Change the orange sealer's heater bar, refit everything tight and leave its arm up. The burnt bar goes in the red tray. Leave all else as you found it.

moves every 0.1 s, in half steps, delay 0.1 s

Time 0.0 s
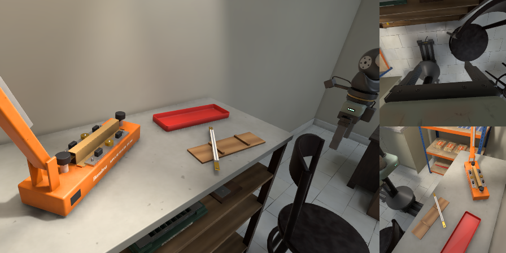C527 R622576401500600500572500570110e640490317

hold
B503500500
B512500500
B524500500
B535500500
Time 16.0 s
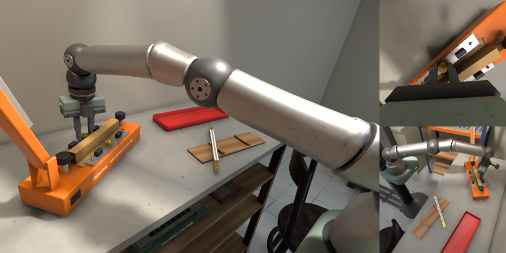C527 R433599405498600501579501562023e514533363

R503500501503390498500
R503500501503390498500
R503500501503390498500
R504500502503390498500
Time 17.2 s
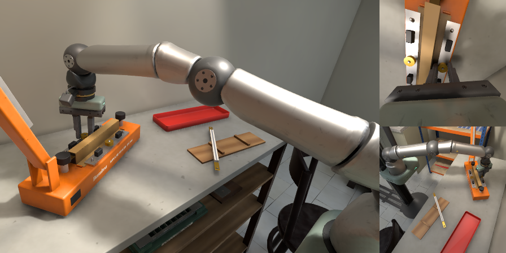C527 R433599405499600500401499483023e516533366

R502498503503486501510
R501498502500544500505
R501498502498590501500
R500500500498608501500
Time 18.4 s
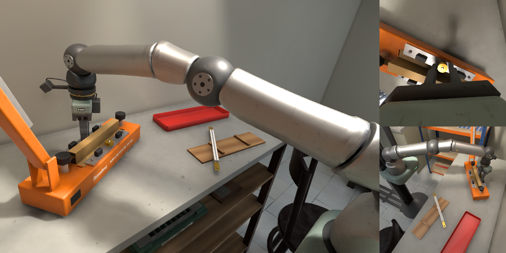C527 R433599405498600501481499598028e515532364

R500502500498610501500
R500500500498610501500
R500500500498610501500
R500500500498610501500
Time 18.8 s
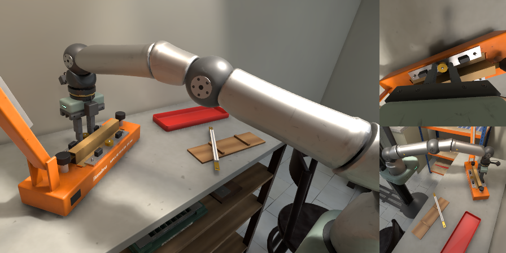C527 R433599405499600501561500579028e514533363

R500500500498610501500
R500500500498610501500
R500500500498610501500
R500500500498610501500
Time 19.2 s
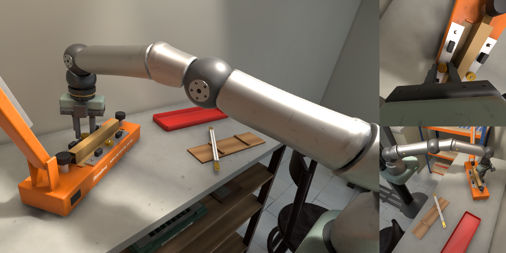C527 R433599405499600501600501507028e513533362

R500502500498610501500
R500500500498610501500
R500500500498610501500
R500500500498610501500
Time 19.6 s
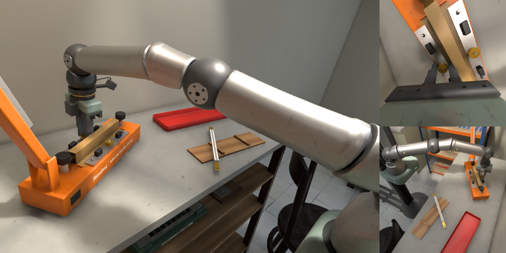C527 R433599405499600501578502438028e513533361

R500500500498602501500
R500500500500562500500
R500502500500520500500
hold
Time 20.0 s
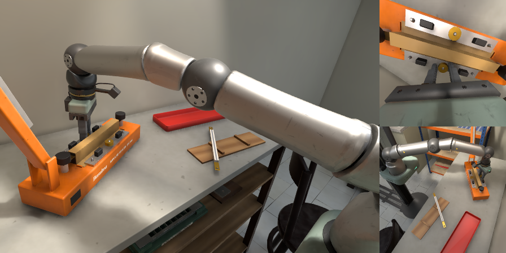C527 R433599405499600501510501401028e512533360

R500500500500500500500
hold
R500500500500492500471
R500500500500452500500
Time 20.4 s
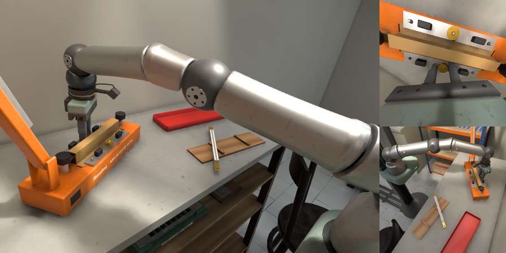C527 R433599405499600501509501400027e512533360

R501500502502412499500
R501498502502394499500
R501498502502390499500
R500498500503390501500
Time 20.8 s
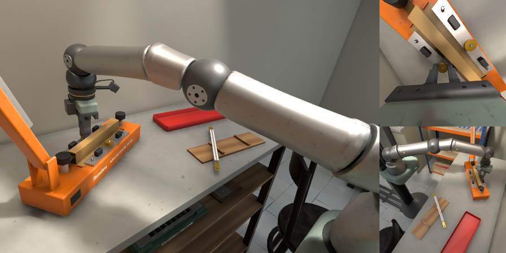C527 R433599405499600501569501427023e513533361

R500498500503390501500
R500498500502390499500
R503498501502390499500
R503498501502390499500
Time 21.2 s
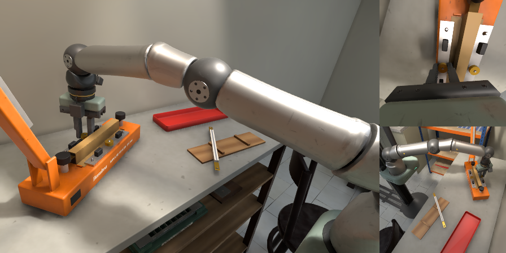C527 R433599405498600501600502503023e513533362

R503498501502390499500
R503498501502390499500
R503498501502390499500
R503498501502390499500
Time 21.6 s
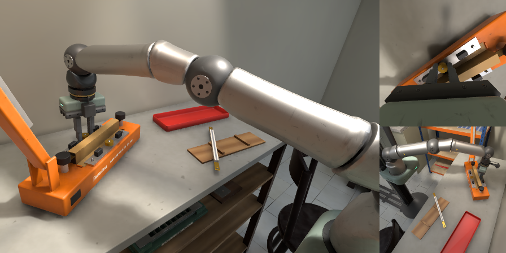C527 R433599405498600501564501577023e514532363

R503498501503390498500
R501498502503390498500
R501500502502390499500
R501500502502390499500
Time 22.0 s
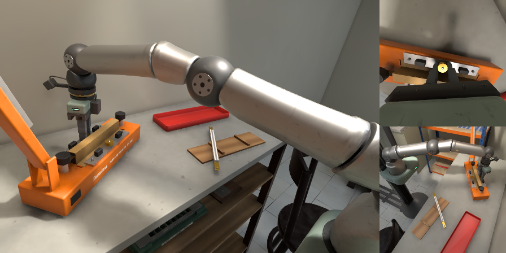C527 R433599405498600500495499600022e515533364

R501500502503390501500
R501498502503390501500
R501498502504390499500
R501498502504390499500
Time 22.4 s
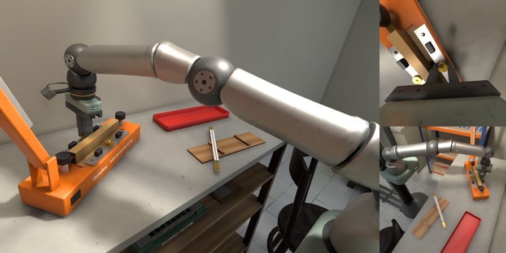C527 R433599405498600500416499554022e515533366

R500498500502390499500
R503498501502390499500
R503498501503398501500
R503498501502436499500
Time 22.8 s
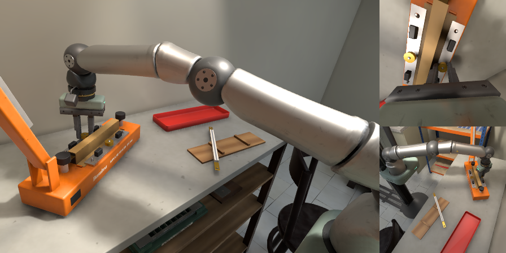C527 R433599405498600501404498473022e516533367

R503500501500486500510
R503500501500544500506
R500500500499590498500
R498500497497608499500
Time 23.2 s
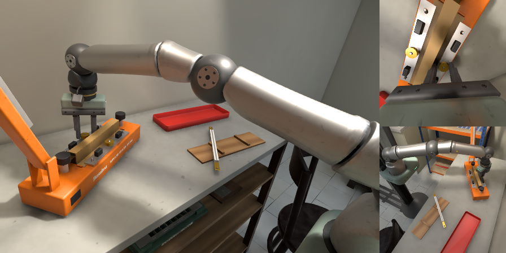C527 R433598405498600501402498480028e516532367

R502500499498610501500
R501500502498610501500
R499500498498610501500
R499500498498610501500
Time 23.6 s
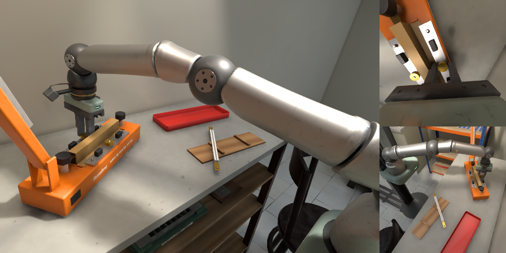C527 R433599405498600501420498560028e516532366

R500498500498610501500
R500502500497610499500
R500502500497610499500
R500500500498610501500
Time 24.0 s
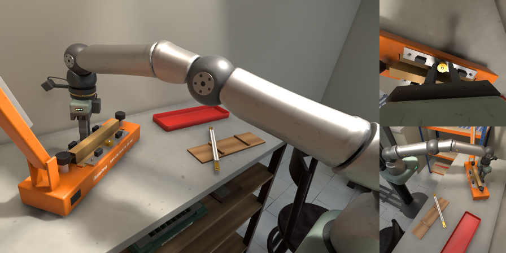C527 R433599405498600501492499600028e515532364

R500500500498610501500
R500500500498608501500
R500502500497610499500
R500500500498610501500
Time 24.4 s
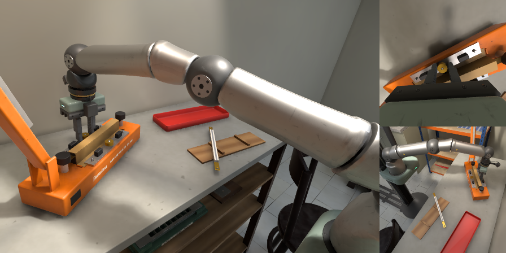C527 R433599405498600501569501572028e514532363

R500500500498610501500
R500498500498610501500
R500500500498608501500
R500500500498610501500
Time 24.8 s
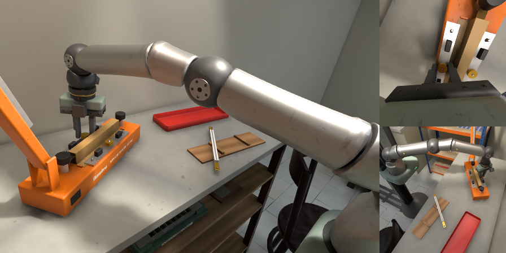C527 R433599405498600501600502496028e514532362

R500500500498610501500
R500502500497610499500
R500500500498610501500
R500500500498610501500
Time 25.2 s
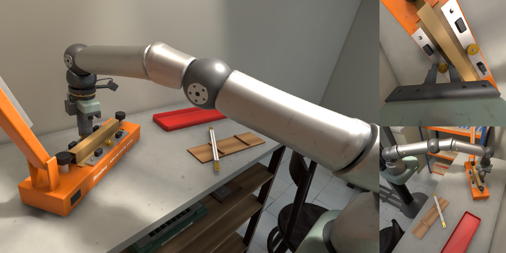C527 R433599405499600501571501430028e513533361

R500500500498602501500
R500502500500562500500
R500500500500522500500
hold
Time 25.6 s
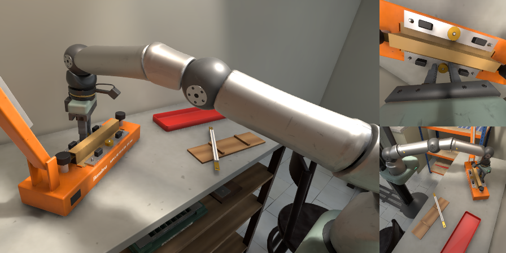C527 R433599405498600501509501400028e512533360

hold
R502500499500452500472
R502500499502404499500
R501500502502390499500
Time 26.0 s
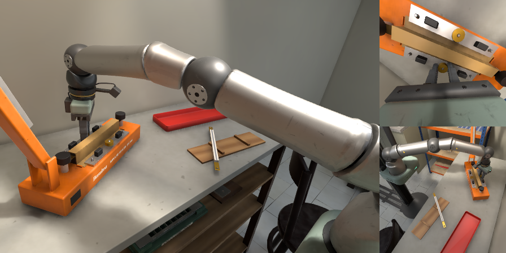C527 R433599405498600501533501405023e513532360

R501500502502390499500
R501500502502390499500
R500500500503388498500
R500500500504390499500
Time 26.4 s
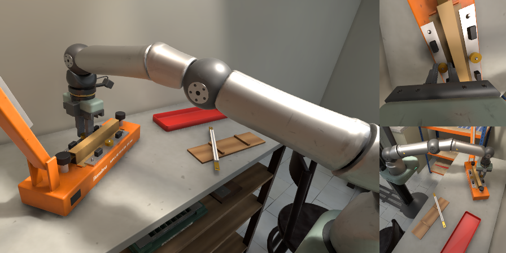C527 R433599405499600500592501462023e513533362

R502500499503390501500
R503500501502390499500
R503500501502390499500
R503500501502390499500
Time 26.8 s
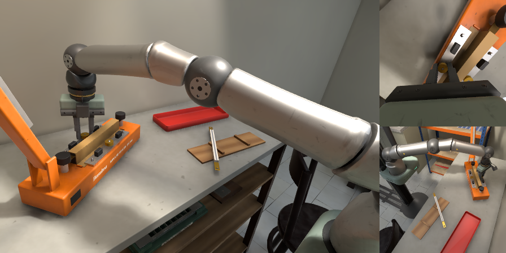C527 R433599405498600501590501544023e514532362

R503500501501390497500
R503500501501390497500
R503500501502390499500
R503500501503390498500
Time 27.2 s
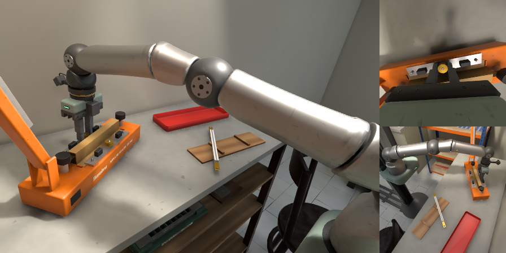C527 R433599405498600500536501593023e514533364

R503500501503390498500
R503498501502390499500
R503498501502390499500
R501498502504390499500
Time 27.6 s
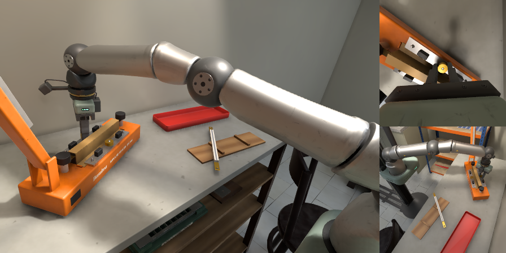C527 R433599405498600500454499589023e515533365

R500496500503390501500
R500496500503390501500
R500496500502390499500
R500496500502390499500
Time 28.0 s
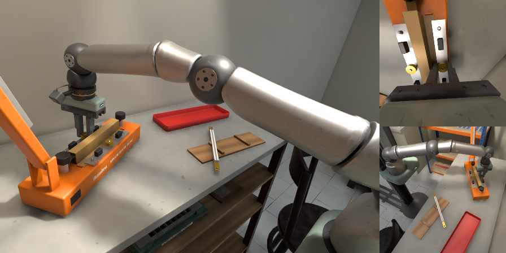C527 R433598405498600501403498525022e516532366

R500498500502398499500
R502498499500438500500
R502500499500478500500
hold
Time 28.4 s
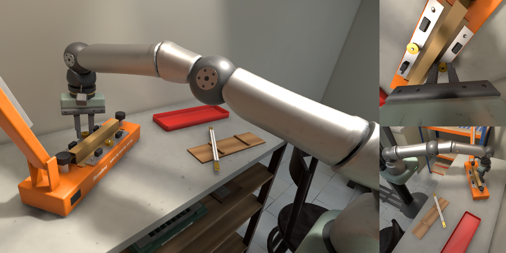C527 R433598405498600501410499456022e516533367

hold
R502484499
R502468499499506498500
R507450496500526500500
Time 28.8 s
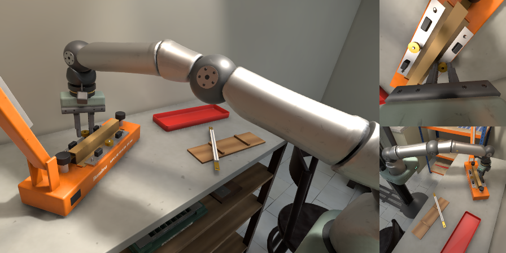C527 R433595405498600501410499456022e516532367

R513438494500548500500
R524428486498572501500
R535432476497588499500e532398483
R549446469499596498500e541390472
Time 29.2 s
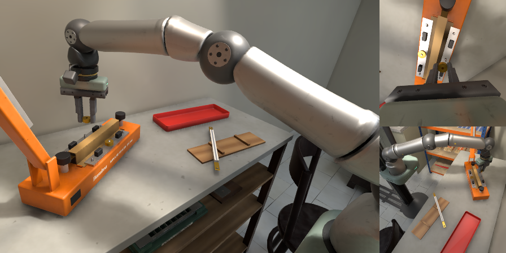C527 R437582403498600501400498498022e520521366

R560472460499598498500e547392466
R570500450497598499500e550400459
R575518447497596499500
R572538449499596498500
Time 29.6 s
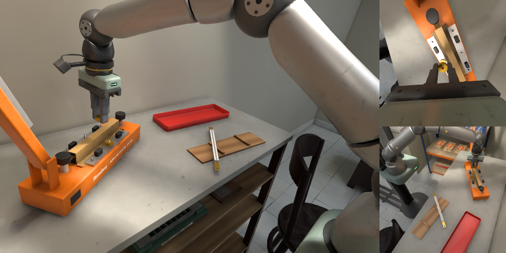C527 R451578393498600501425498567022e529497358

R563552455499598498500
R549568465499598498500
R535582476499596498500
R520594487499592498500
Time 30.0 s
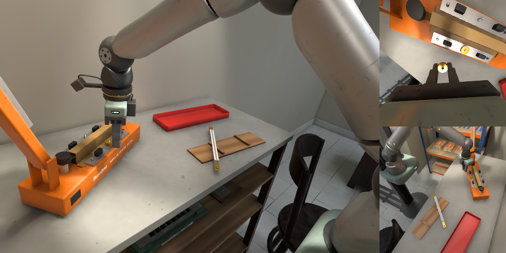C527 R463590384499600501491499600022e534487349

R508596494499586498500
R502584499500568500500
R500566500500548500500
R502546499500526500500
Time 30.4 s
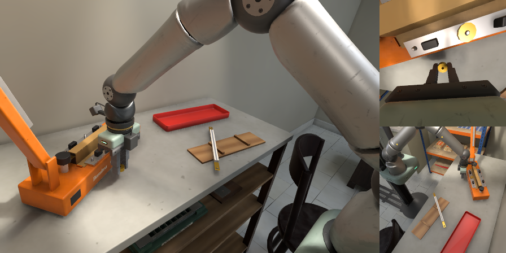C527 R465610383500600500547500588022e526494346

R500532500
R500516500
R500506500500500500512
hold
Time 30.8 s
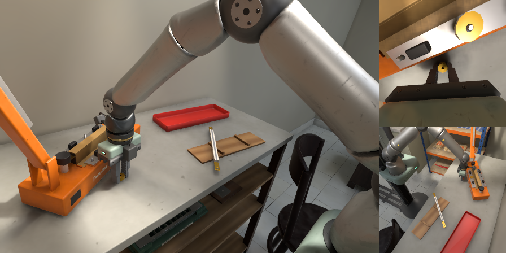C527 R465616383500600500554500584023e523498347

hold
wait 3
R500484500
R500470500500502500500
R500466500500522500500
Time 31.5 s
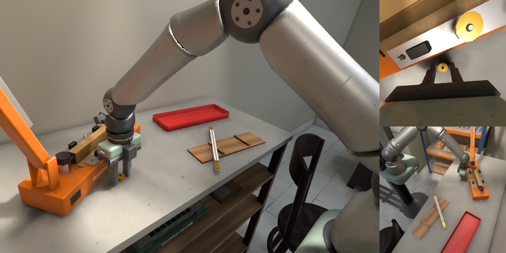C527 R465615383500600500554500584034e524498346

R500468500500546500500
R498462501500570500500
R498454501500588500500e500486461
R495452506500596500500e497492461
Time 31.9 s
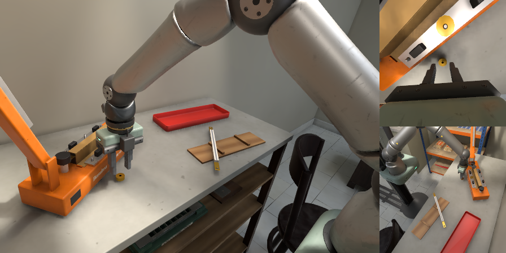C527 R465607383500600500578500562034e525494342

R491456511500598500500
R487462521500600500500
R484468526500598500494
R477472530500598500500
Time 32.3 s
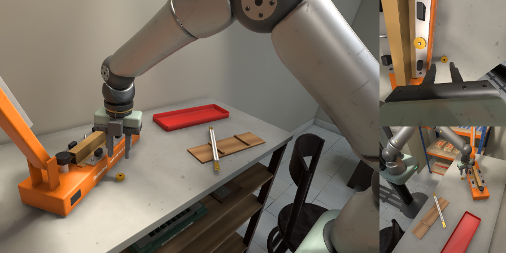C527 R463597386500600500600500492034e524494336

R471476536500600500500
R471480539500600500500
R474482540502598499500
R476486536502596499500
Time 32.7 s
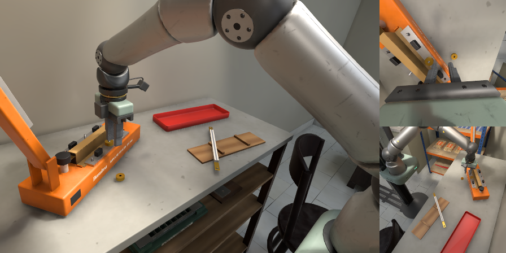C527 R457591393500600499566500425028e519500336

R479494529500590500500
R485502520501570502500
R493506512501546502500
R497504502500524500500
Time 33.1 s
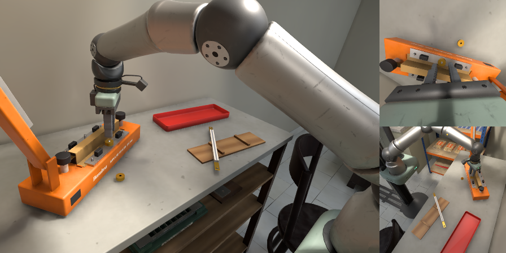C527 R453589399500600500512500401028e515508338

hold
hold
hold
hold
R500520500
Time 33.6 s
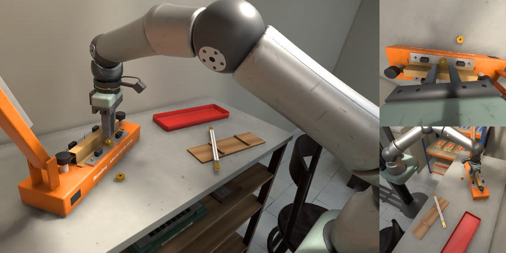C527 R453590400500600500496500400028e514509338

R501538502
R501540502e491518497
R500532500e492516496
R499520498
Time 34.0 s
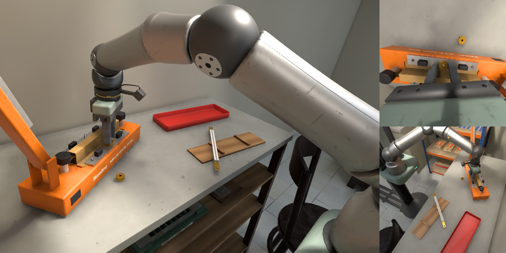C527 R453596400500600500496500400028e513511338

hold
hold
R500498500500500500472
hold
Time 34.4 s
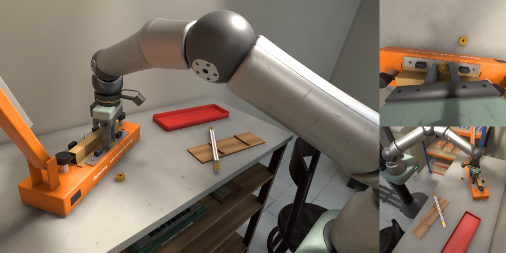C527 R453599400500600500496500400028e512513338

hold
hold
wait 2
R501500502501454502500
R501500502500406500500
